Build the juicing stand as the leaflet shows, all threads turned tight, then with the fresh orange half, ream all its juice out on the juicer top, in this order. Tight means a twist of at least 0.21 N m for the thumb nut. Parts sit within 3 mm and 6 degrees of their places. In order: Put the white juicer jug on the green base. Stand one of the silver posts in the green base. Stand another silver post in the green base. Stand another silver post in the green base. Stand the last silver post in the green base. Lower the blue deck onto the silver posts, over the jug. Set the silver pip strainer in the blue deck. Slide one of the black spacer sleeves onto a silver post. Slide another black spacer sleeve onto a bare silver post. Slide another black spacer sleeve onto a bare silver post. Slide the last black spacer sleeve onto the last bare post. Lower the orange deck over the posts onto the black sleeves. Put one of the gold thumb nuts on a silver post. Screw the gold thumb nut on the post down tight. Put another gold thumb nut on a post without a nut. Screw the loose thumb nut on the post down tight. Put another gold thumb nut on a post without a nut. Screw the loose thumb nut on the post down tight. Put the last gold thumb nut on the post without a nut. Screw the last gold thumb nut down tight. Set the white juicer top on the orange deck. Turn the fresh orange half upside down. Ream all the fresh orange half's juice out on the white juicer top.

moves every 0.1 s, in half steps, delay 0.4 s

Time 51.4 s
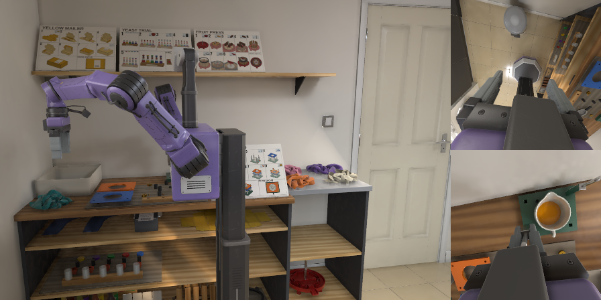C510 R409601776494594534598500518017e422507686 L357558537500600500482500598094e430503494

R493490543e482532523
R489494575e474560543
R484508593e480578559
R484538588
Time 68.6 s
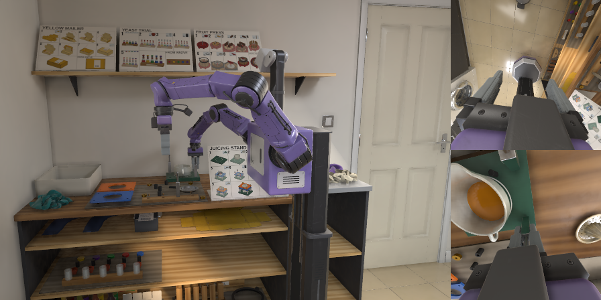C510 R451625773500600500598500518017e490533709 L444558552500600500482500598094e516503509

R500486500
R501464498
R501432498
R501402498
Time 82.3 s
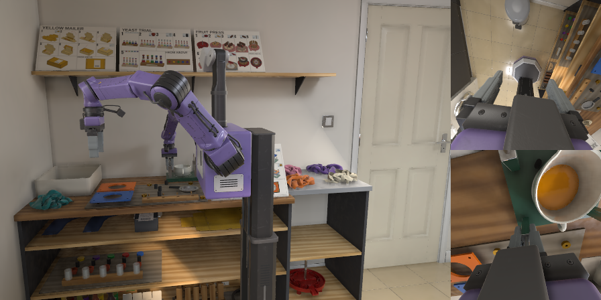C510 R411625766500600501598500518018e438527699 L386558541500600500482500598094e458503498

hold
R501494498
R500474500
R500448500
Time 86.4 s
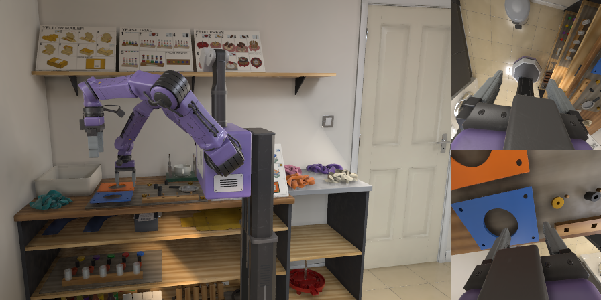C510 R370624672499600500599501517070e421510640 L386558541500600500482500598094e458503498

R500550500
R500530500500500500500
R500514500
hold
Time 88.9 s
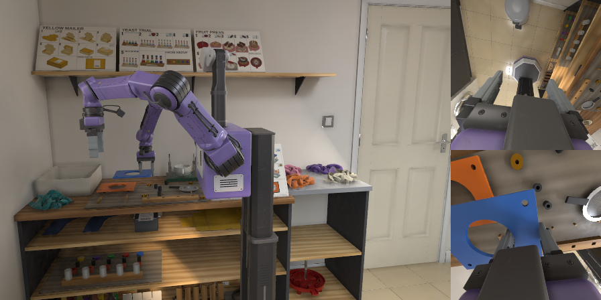C510 R392616704501600500598500518051e429503658 L386558541500600500482500598094e458503498

R571454605e535498551
R572460608e523506549
R571466610e510516548
R571474610e498528547
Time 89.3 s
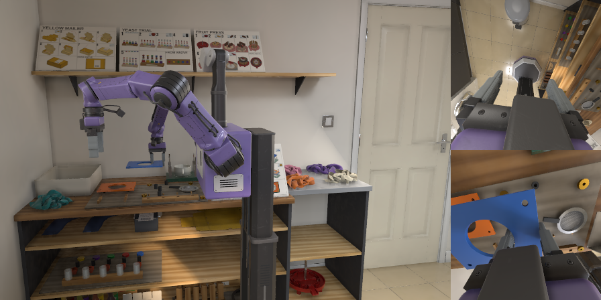C510 R404608723501600500598500518051e436500666 L386558541500600500482500598094e458503498

R572480612e504532558
R574488613e505540565
R574492613e511546572
R575496611e509556573
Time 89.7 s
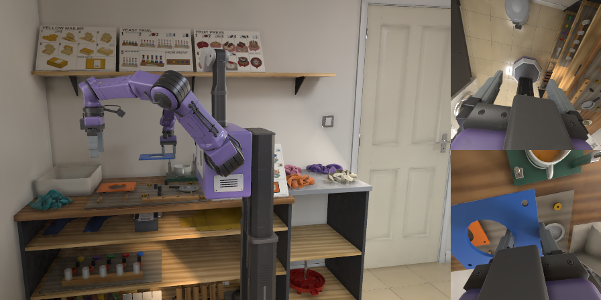C510 R415601740501600499598500518051e441501675 L386558541500600500482500598094e458503498

R575498611e516562576
R571504610e526568578
R568510606e530580580
R557520587e529574566
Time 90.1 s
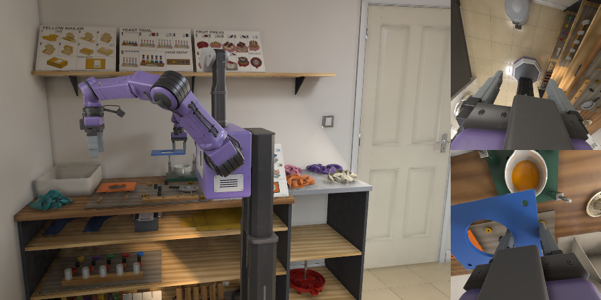C510 R430599762501600499598499518051e442508686 L386558541500600500482500598094e458503498

R538532559
R520532530
hold
hold
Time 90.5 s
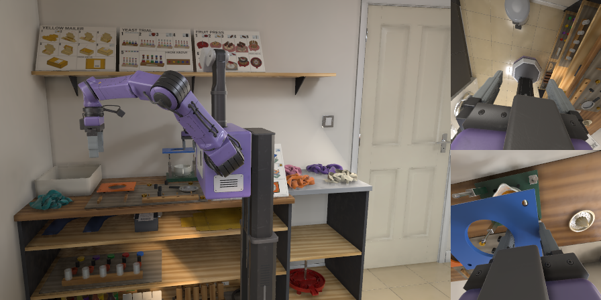C510 R442600782501600499598499518051e446520700 L386558541500600500482500598094e458503498

hold
hold
hold
hold
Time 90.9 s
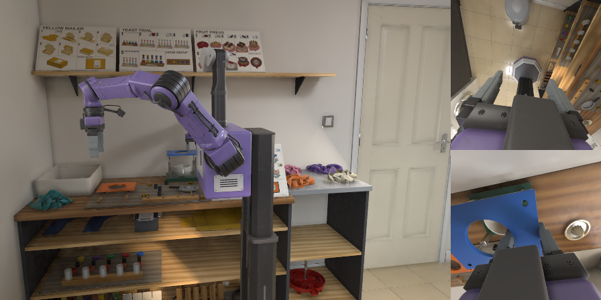C510 R446605788501600500598499518051e449528706 L386558541500600500482500598094e458503498

R500498500499500502500
hold
hold
hold
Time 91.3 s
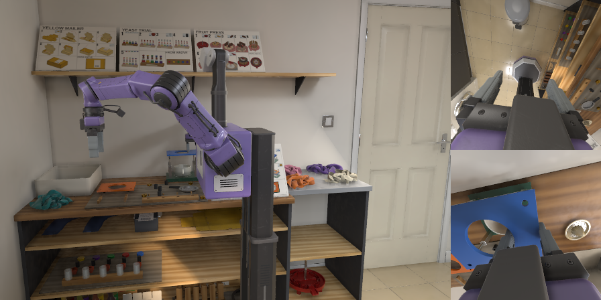C510 R446605787501600500598499518051e449528706 L386558541500600500482500598094e458503498

R500506500
R499514502
hold
R499506502502500501500
hold
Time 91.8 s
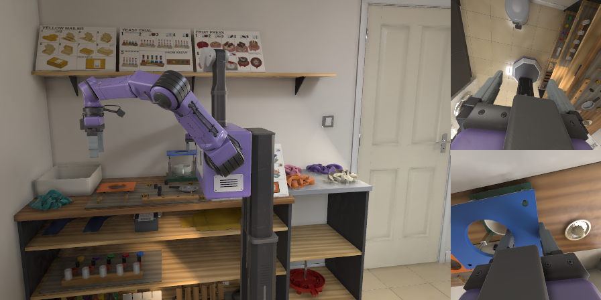C510 R446605788500600500598500518051e449528706 L386558541500600500482500598094e458503498

hold
hold
hold
hold
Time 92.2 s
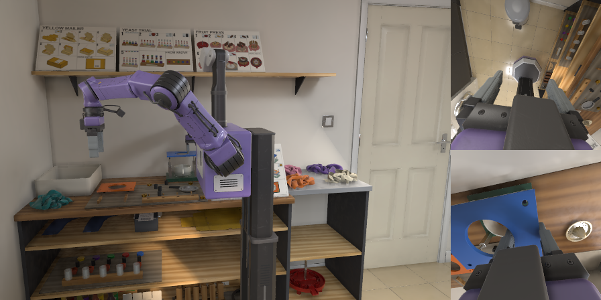C510 R446607788501600500598499518051e449529707 L386558541500600500482500598094e458503498

R499506497
R499512497
R501516498
R500514500
R500510500
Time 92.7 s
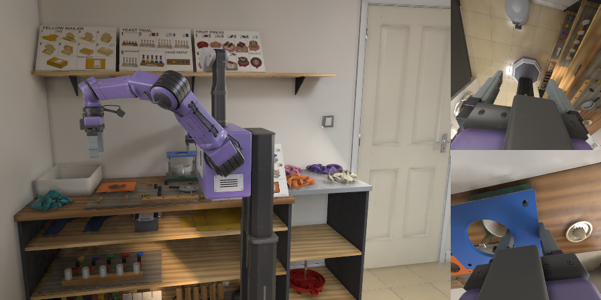C510 R446607788501600501598499518051e449529707 L386558541500600500482500598094e458503498

hold
hold
hold
hold
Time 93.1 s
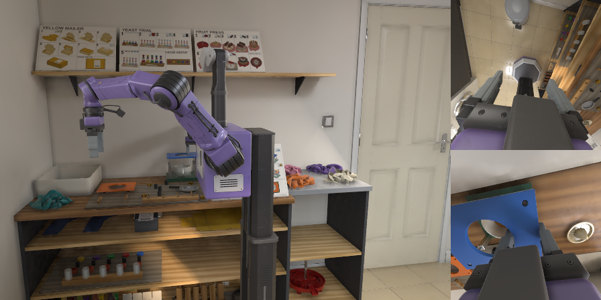C510 R446609788501600501598499518051e449530707 L386558541500600500482500598094e458503498

hold
hold
R501496498
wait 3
R500514500
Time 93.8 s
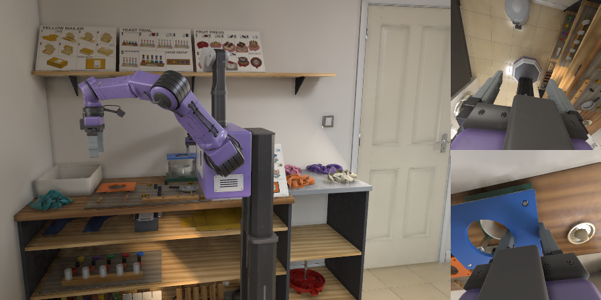C510 R446610788501600501598499518051e449531707 L386558541500600500482500598094e458503498

R500530500
R500544500
R500546500
R501540498
R499530497
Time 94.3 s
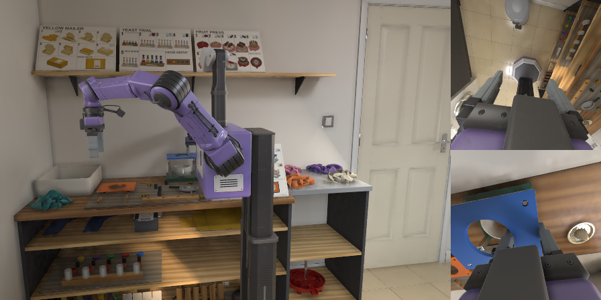C510 R446610788500600501598499518051e449531707 L386558541500600500482500598094e458503498

R499516497
hold
hold
hold
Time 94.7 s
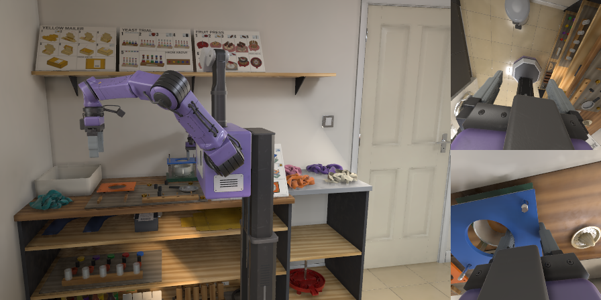C510 R446618788501600501598499518051e449534709 L386558541500600500482500598094e458503498

R500500500500500500516
hold
hold
hold
